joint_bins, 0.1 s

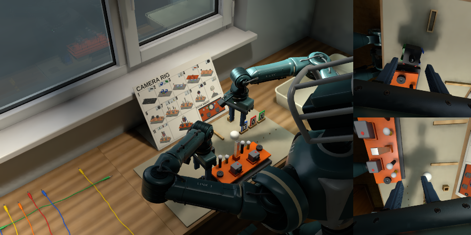R joints 102 23 -94 92 -79 90 -32, 466 -62 181, 0 0 -100, 98 19 0, 39. L joints 105 48 -108 118 95 -79 -27, 394 180 112, 0 0 -100, 100 -9 0, 60. Torso joints 300. Base. Camera -318 773 1188, 62 -43 -65, -61 -79 -5

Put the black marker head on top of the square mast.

123 132 127 121 124 125 107 123 128 127 128 128 128 128 129 139 128 128 128 128
